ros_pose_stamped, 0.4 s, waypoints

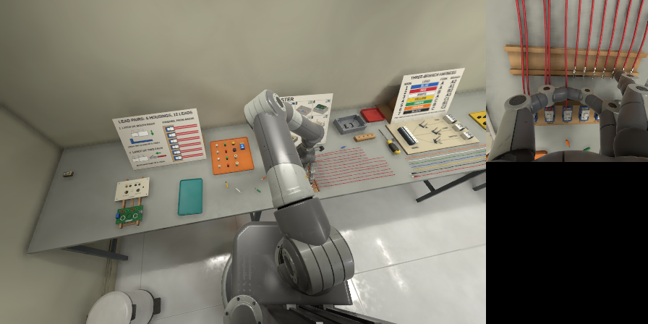R 566 -160 30, -8 -4 -100, -98 -19 8, 0, tips 0 -9 158, 30 94 176, 0 7 161, -30 105 172. Base. Camera 9 157 986, 53 0 -85, 1 -100 0
pose: {position: {x: 0.5655, y: -0.1599, z: 0.0295}, orientation: {x: 0.771, y: -0.635, z: -0.018, w: 0.038}}
gripper: {position: 0.0000}
thumb: {thumb_x: 0.0000, thumb_y: -0.0095, thumb_z: 0.1584}
index: {index_x: 0.0303, index_y: 0.0943, index_z: 0.1764}
middle: {middle_x: 0.0000, middle_y: 0.0074, middle_z: 0.1614}
ring: {ring_x: -0.0303, ring_y: 0.1053, ring_z: 0.1720}
base: {forward: 0.0000, left: 0.0000, turn_left: 0.000}

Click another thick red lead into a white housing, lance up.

pose: {position: {x: 0.5647, y: -0.1544, z: 0.0294}, orientation: {x: 0.771, y: -0.635, z: -0.019, w: 0.037}}
thumb: {thumb_x: 0.0000, thumb_y: 0.0072, thumb_z: 0.1467}
index: {index_x: 0.0303, index_y: 0.0940, index_z: 0.1765}
middle: {middle_x: 0.0000, middle_y: -0.0203, middle_z: 0.1407}
ring: {ring_x: -0.0303, ring_y: 0.1081, ring_z: 0.1701}
